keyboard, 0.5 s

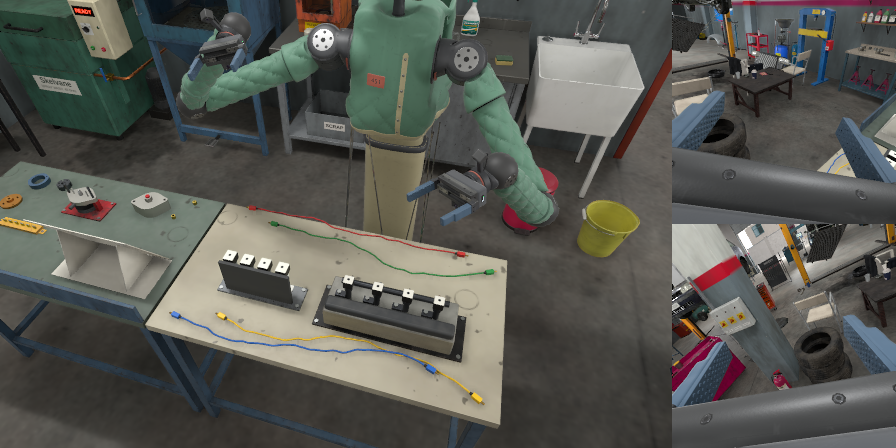R -318 521 1038, -12 7 -99, -96 25 14, 110. L 192 690 711, -86 8 -50, -48 20 85, 110. Base. Camera 2147, -2 72 69, 100 2 0

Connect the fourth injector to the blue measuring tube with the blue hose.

R> d2 r1 w1 L> d2 r1 w1 B 33 -46 0.2
